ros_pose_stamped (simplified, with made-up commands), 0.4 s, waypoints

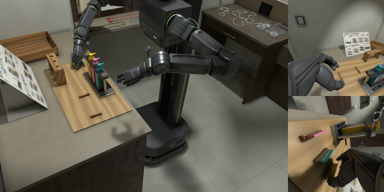R 522 -247 835, 59 0 -81, 0 100 0, 34, tips 12 13 104, 13 83 106, 5 36 63, -8 34 55, -17 33 50. L 440 296 1060, 0 -65 -76, -100 -1 0, 36, tips 12 -15 104, 20 -63 106, 5 -63 106, -9 -34 56, -18 -33 50. Base. Camera 818 1045 1698, -41 -63 -66, -86 51 4
right_pose: {position: {x: 0.5222, y: -0.2469, z: 0.8352}, orientation: {x: -0.003, y: 0.951, z: -0.001, w: 0.308}}
right_gripper: {position: 0.0344}
right_thumb: {thumb_x: 0.0122, thumb_y: 0.0127, thumb_z: 0.1042}
right_index: {index_x: 0.0126, index_y: 0.0830, index_z: 0.1057}
right_middle: {middle_x: 0.0048, middle_y: 0.0365, middle_z: 0.0628}
right_ring: {ring_x: -0.0084, ring_y: 0.0337, ring_z: 0.0552}
right_little: {little_x: -0.0175, little_y: 0.0330, little_z: 0.0497}
left_pose: {position: {x: 0.4404, y: 0.2957, z: 1.0600}, orientation: {x: 0.667, y: -0.659, z: 0.246, w: 0.246}}
left_gripper: {position: 0.0359}
left_thumb: {thumb_x: 0.0123, thumb_y: -0.0150, thumb_z: 0.1042}
left_index: {index_x: 0.0197, index_y: -0.0634, index_z: 0.1057}
left_middle: {middle_x: 0.0050, middle_y: -0.0635, middle_z: 0.1055}
left_ring: {ring_x: -0.0087, ring_y: -0.0340, ring_z: 0.0557}
left_little: {little_x: -0.0184, little_y: -0.0327, little_z: 0.0501}
base: {forward: 0.0000, left: 0.0000, turn_left: 0.000}

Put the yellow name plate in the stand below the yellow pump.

right_pose: {position: {x: 0.5221, y: -0.2467, z: 0.8352}, orientation: {x: -0.003, y: 0.951, z: -0.001, w: 0.308}}
right_gripper: {position: 0.0267}
right_thumb: {thumb_x: 0.0133, thumb_y: 0.0179, thumb_z: 0.1043}
right_index: {index_x: 0.0126, index_y: 0.0776, index_z: 0.1068}
right_middle: {middle_x: 0.0058, middle_y: 0.0365, middle_z: 0.0598}
right_ring: {ring_x: -0.0084, ring_y: 0.0337, ring_z: 0.0522}
right_little: {little_x: -0.0175, little_y: 0.0330, little_z: 0.0477}
left_pose: {position: {x: 0.4403, y: 0.2957, z: 1.0600}, orientation: {x: 0.667, y: -0.659, z: 0.247, w: 0.247}}
left_thumb: {thumb_x: 0.0128, thumb_y: -0.0143, thumb_z: 0.1050}
left_middle: {middle_x: 0.0050, middle_y: -0.0642, middle_z: 0.1055}
left_little: {little_x: -0.0182, little_y: -0.0327, little_z: 0.0502}
